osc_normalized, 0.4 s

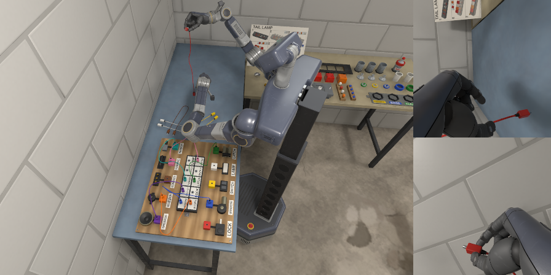R 613 -154 560, 2 95 -30, 93 9 35, 3, tips 16 33 124, 16 57 125, 7 45 63, -10 43 56, -22 42 51. L 565 -182 172, 69 -13 -72, 18 98 0, 19, tips 15 -23 125, 15 -70 125, 6 -44 74, -10 -40 66, -21 -39 59. Base. Camera -137 907 1289, 32 -53 -79, -86 -51 0

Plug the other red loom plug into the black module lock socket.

[0.000, 0.000, 0.000, 0.000, 0.000, 0.000, 1.00, 0.000, 0.000, 0.000, 0.000, 0.000, 0.000, 0.000, 0.000, 0.000, 0.000, 0.000, 0.000, 0.000, 0.000, 0.000, 0.143, -0.014, -0.484, -0.018, -0.087, -0.219, 0.61, 0.000, 0.000, 0.000, 0.000, 0.000, 0.000, 0.000, 0.000, 0.000, 0.000, 0.000, 0.000, 0.000, 0.000, 0.000, 0.000, 0.000, 0.000]
